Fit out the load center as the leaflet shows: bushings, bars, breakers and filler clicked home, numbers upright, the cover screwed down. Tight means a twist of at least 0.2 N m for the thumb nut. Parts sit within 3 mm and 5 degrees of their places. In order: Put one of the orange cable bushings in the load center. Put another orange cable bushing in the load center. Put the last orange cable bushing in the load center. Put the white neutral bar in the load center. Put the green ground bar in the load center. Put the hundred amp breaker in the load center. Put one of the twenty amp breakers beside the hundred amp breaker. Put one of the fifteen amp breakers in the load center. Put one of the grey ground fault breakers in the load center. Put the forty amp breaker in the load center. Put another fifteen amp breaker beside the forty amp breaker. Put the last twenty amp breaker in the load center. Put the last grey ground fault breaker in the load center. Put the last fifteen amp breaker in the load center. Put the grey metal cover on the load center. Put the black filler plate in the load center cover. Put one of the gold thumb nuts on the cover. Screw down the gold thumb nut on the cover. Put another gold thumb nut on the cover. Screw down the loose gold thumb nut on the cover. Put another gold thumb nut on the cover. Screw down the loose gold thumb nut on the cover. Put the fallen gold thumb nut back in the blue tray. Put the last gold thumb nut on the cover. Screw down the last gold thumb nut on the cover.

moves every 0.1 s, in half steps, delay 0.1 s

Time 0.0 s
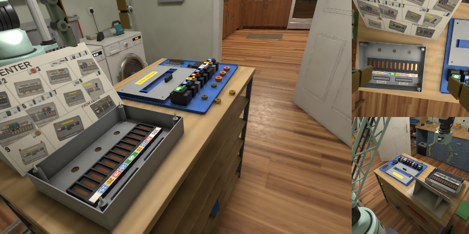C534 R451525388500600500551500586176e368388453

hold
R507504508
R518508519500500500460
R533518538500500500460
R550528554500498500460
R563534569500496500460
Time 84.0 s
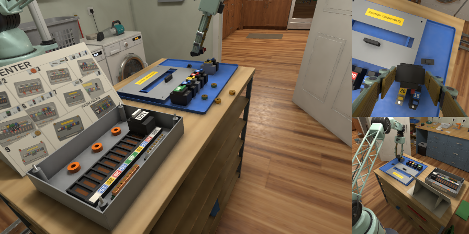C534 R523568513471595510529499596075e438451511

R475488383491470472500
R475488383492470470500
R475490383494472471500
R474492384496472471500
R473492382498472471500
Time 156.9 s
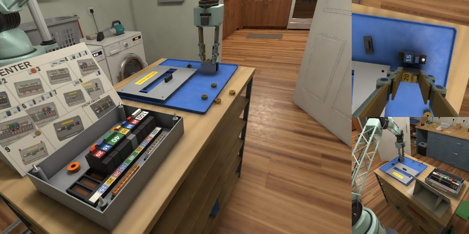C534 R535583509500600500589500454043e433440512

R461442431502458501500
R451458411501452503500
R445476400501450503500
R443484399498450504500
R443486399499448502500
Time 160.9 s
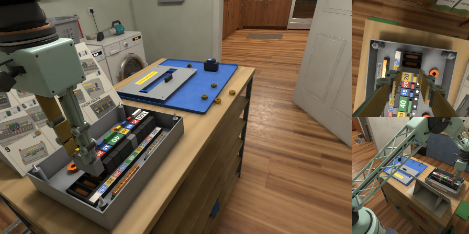C534 R438576339500600500411500546043e375424413

R500498500
hold
R502500501
R503504504
R505508509
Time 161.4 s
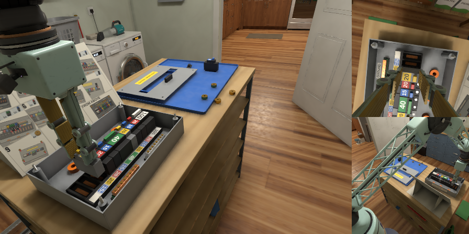C534 R438576339500600500411500546043e375424413

R505516509
R504518506498500499500
R502522501
R500522500
R500522500
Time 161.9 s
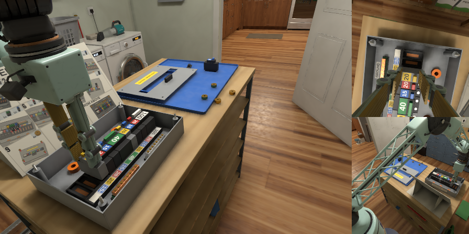C534 R439581340500600499411500546043e377426413

R500522500
R500520500
R503522499
hold
hold
R502512501
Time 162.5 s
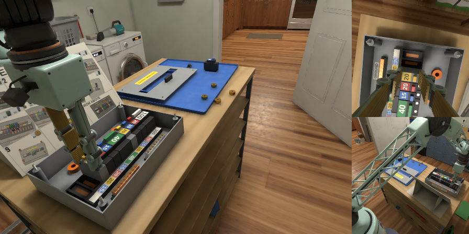C534 R438583340500600500411500546043e377428412

R500502500500500500511
R502500501
hold
hold
hold
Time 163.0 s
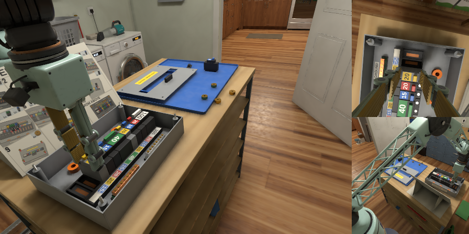C534 R439583340500600500411500546054e377427412

hold
R500482500
R501464503
R511442518
R523438541500500500506
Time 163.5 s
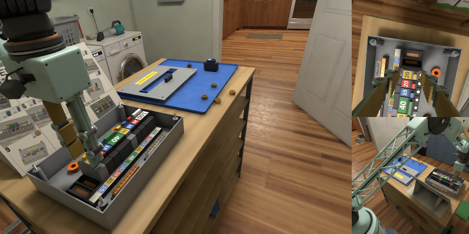C534 R439578341500600500411500546054e376425413

R539448569
R549468589
R558488598
R558496602
R556496603
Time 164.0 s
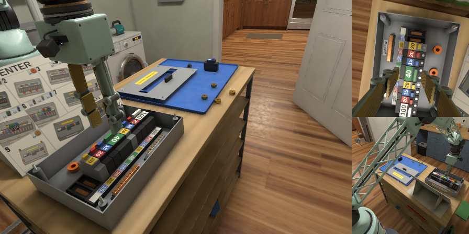C534 R450569360500600499411501546060e380415426

R557500601
R557500601
R557500601
R557498601
R557500601
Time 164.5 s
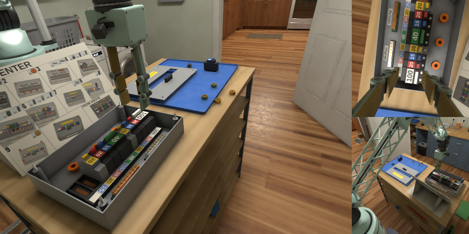C534 R465568386500600499411500546060e389412441

R557500601
R557500601
R557500600
R557500600
R557500601
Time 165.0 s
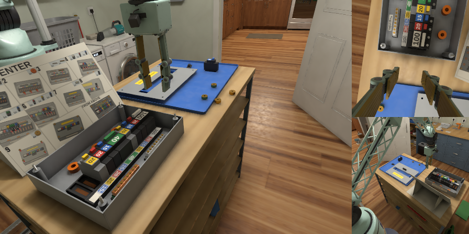C534 R480569412500600499411500546060e397411456

R557500601
R557500601
R555500600
R557500601
R557500601
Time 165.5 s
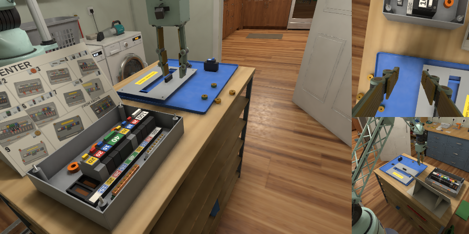C534 R494568438499600499411500546060e406412470

R557500601
R557500601
R557500600
R557502600
R557500601
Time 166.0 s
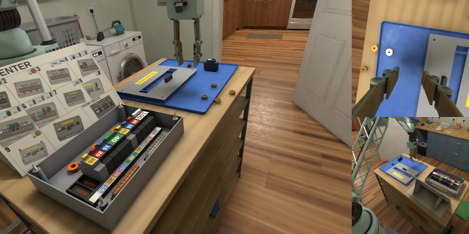C534 R509568464499600499411500546060e414416485

R558500602
R557502601
R557500601
R557502601
R557502601
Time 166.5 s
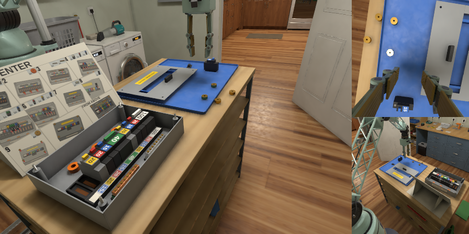C534 R524568490499600499411500546060e422424500

R556504599
R555508596
R548516586
R541524574
R529532551
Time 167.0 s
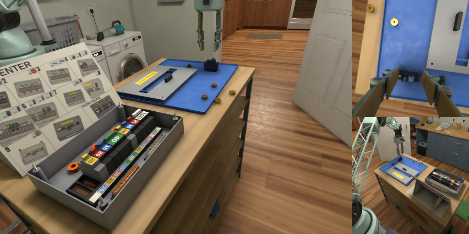C534 R537570514499600499411500546060e430435514

R519538531
R508534512
R504526502
hold
R500504500
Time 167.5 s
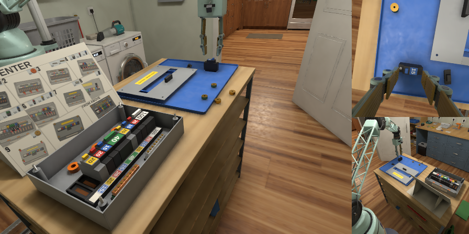C534 R541578520499600499411500546060e434443519

R500500500
hold
R500502500
R500512500
R501524503
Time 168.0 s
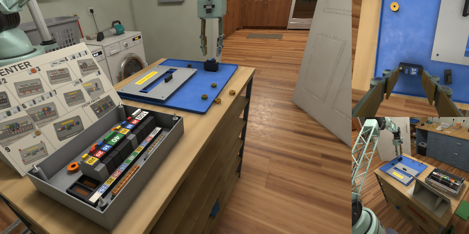C534 R541578520500600500411500546060e434443518

R501534503500502500500
R501536503
R500528500
R500520500
R500508500
